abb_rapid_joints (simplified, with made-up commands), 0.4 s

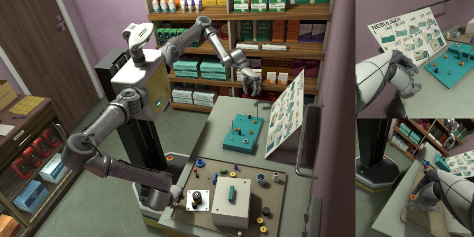R joints 86 105 -121 119 139 -44 -98, 355 -463 37, 0 0 -100, 2 100 0, 4, tips 16 36 134, 17 65 135, 7 48 71, -11 45 63. L joints 26 89 -48 131 58 -26 51, 529 299 109, -1 -38 -93, -94 31 -11, 32, tips 15 -27 134, 25 -74 136, 7 -75 135, -11 -43 71. Torso joints 664. Base. Camera 832 -1061 1168, -39 65 -65, 91 37 -18
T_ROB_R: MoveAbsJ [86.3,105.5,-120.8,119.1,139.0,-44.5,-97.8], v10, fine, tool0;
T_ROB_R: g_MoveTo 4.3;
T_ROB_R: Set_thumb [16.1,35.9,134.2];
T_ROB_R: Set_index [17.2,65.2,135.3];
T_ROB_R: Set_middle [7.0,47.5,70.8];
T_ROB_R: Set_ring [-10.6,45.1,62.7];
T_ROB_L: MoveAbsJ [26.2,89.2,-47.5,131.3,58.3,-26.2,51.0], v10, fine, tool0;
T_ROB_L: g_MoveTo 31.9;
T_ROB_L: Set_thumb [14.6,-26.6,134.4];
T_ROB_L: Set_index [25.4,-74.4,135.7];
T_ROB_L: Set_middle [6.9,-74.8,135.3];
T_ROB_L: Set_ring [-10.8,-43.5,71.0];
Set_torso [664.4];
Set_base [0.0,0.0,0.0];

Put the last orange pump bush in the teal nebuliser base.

T_ROB_R: MoveAbsJ [88.6,105.1,-117.7,133.7,126.7,-38.7,-78.2], v300, fine, tool0;
T_ROB_R: g_MoveTo 0.0;
T_ROB_R: Set_thumb [16.2,42.0,132.8];
T_ROB_R: Set_index [17.8,59.9,133.6];
T_ROB_R: Set_middle [6.9,47.4,71.4];
T_ROB_R: Set_ring [-10.6,45.5,63.1];
T_ROB_L: MoveAbsJ [26.3,89.1,-47.6,131.3,58.3,-26.2,51.0], v10, fine, tool0;
T_ROB_L: g_MoveTo 31.5;
T_ROB_L: Set_thumb [14.9,-27.2,133.9];
T_ROB_L: Set_index [26.2,-74.5,135.4];
T_ROB_L: Set_middle [6.9,-75.1,134.8];
